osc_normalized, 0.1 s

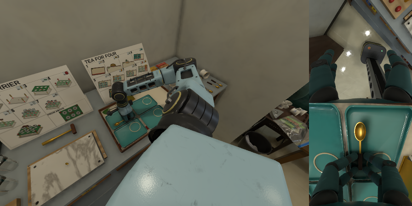R 392 -362 824, 4 -2 -100, 88 -46 5, 11, tips 19 -13 130, 19 14 131, -19 13 131, -19 -14 130. L 347 330 1032, 0 0 -100, 22 -98 0, 112, tips 19 66 131, 19 -66 131, -19 -66 131, -19 66 131. Base. Head -67 49. Camera 84 -72 1400, 26 -60 -75, -92 -40 0

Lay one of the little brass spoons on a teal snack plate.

[-0.003, 0.000, 0.005, 0.000, 0.000, 0.000, 0.73, 0.000, 0.000, 0.000, 0.000, 0.000, 0.000, 0.000, 0.000, 0.000, 0.000, 0.000, 0.000, 0.000, 0.000, 0.000, 0.000, 0.000, 0.000, -1.00, 0.000, 0.000, 0.000, 0.000, 0.000, 0.000, 0.000, 0.000, 0.000, 0.000, 0.000, 0.000, 0.000, 0.000, 0.000, 0.000, 0.000]
